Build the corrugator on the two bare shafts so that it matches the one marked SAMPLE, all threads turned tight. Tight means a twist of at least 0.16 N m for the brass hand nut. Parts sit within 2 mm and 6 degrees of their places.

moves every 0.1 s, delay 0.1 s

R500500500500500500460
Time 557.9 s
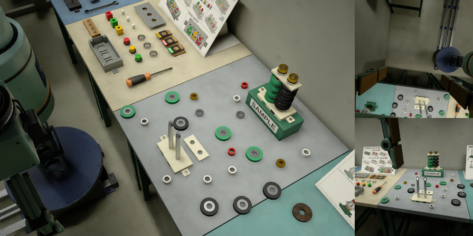C553 R438647314500600500451500587176e392483388

R504500504500500500460
R510500509500500500460
R521504519500498500460
R532510528500495500460
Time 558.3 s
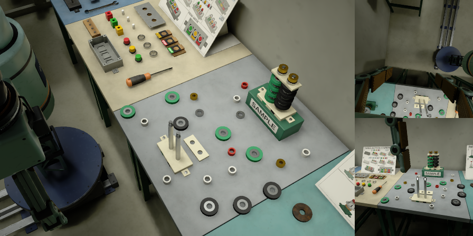C553 R442648318500600500450500587133e394483390

R539515534500493500460
R541518536500492500460
R540519536500492499466
R540520537501493499500
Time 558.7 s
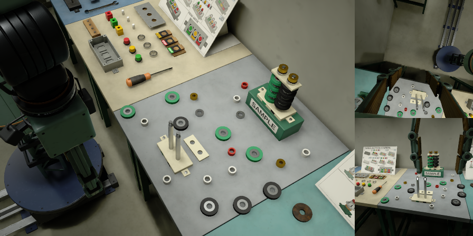C553 R458655332499600499442500581075e405485394

R540520536501493498500
R540521536501492498500
R540522535501492498500
R540522536502493499500
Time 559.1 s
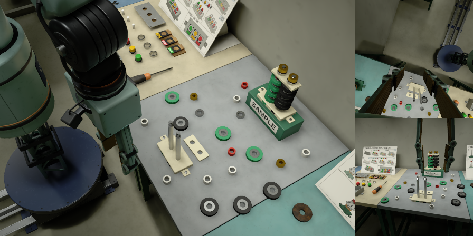C553 R475663346499600499433500574070e418489397

R540524535502493499500
R539524535501492498500
R539524535501492498500
R539524535501493498500
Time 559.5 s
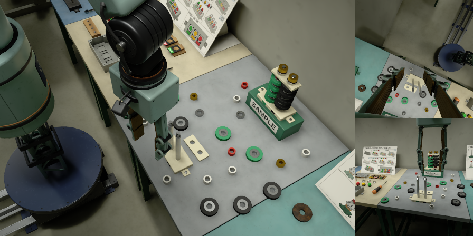C553 R491673361498600499426499567070e432495401

R539526534501493498500
R538526534501492498500
R538526534501492498500
R539528534501493498500
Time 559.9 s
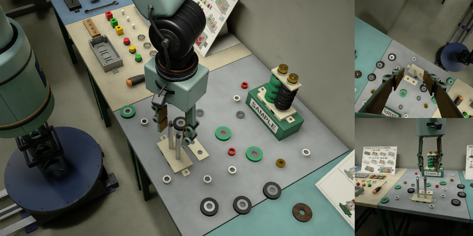C553 R507684375498600499419499559070e447503406

R538529534501493498500
R537529533501492497500
R536530532501492498500
R536531531501493498500
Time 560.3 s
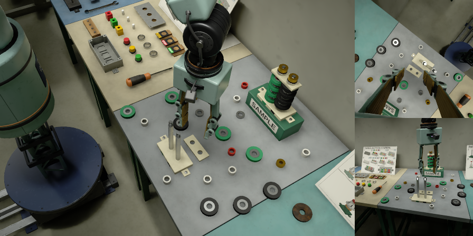C553 R522695388498600499413499550070e461513413

R536533531501493498500
R535535530501492498500
R533537529501492497500
R531541527501493497500
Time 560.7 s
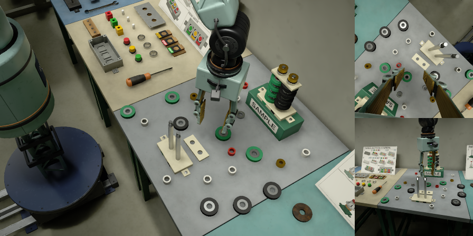C553 R536710401498600499408498540070e476526419

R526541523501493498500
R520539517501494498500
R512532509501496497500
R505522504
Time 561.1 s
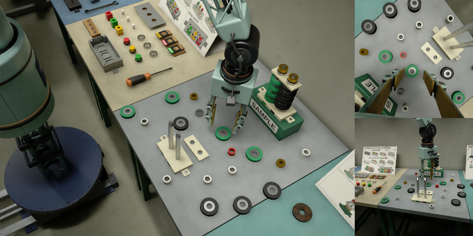C553 R544725409498600500405498532070e486540423

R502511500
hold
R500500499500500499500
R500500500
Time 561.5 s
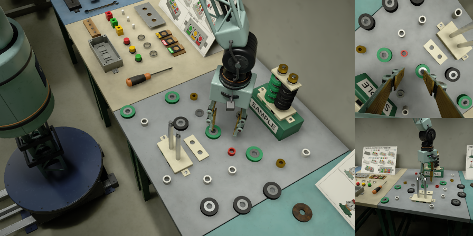C553 R545728409500600500405500532070e487542422

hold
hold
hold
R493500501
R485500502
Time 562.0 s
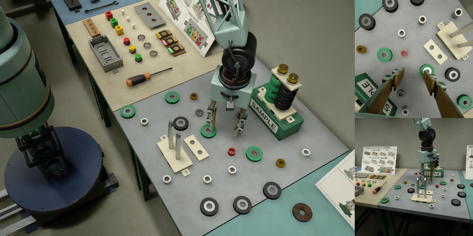C553 R544728409500600500405500532070e487541422

R477500504
R473499504
R477500503
R485500502
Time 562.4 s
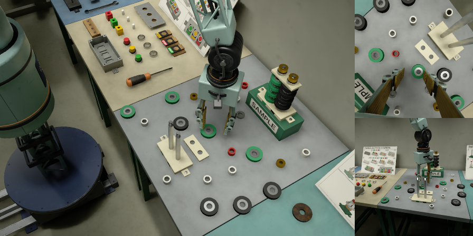C553 R534728410501600500405501532070e484537422

R494501501
hold
hold
R500500500
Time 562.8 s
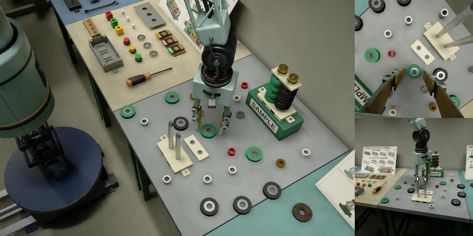C553 R533728411501600500405501532070e484537422

hold
R499505500
R498511500
R498514500
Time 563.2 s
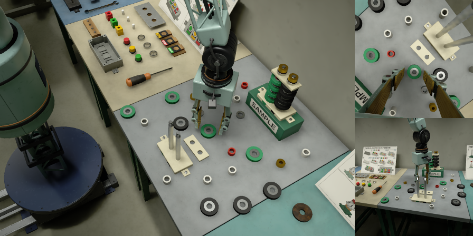C553 R532730411500600500405500532070e485538422

R499512500
R500507500
hold
hold
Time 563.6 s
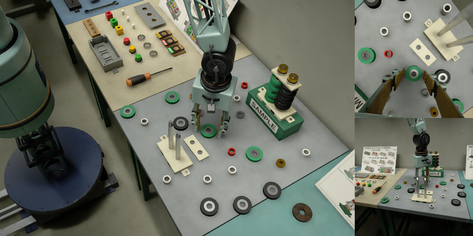C553 R532734411500600500405500532070e487541421

R500499500500500500476
hold
hold
hold
hold
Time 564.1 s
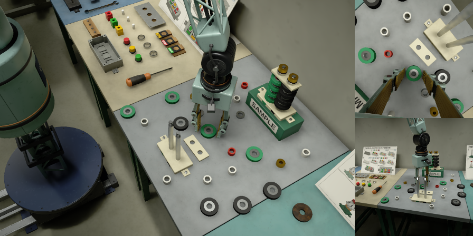C553 R532734411500600500405500532055e487541422

hold
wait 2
R499490499
R499479499500499500500
R497464498500493501500
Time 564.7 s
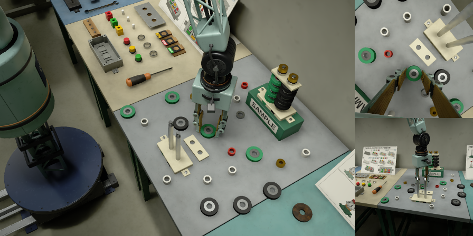C553 R532731410500600500405500532055e484537422

R494457497499486503500
R490452494499481504500
R487452492499480504500
R483455490499480505500
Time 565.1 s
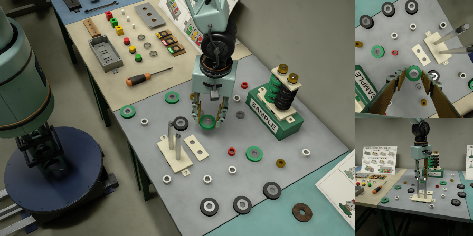C553 R529713409499600498401499512055e474523423

R479457488499480505500
R475460486499480505500
R471462484499480505500
R467467482500480506500
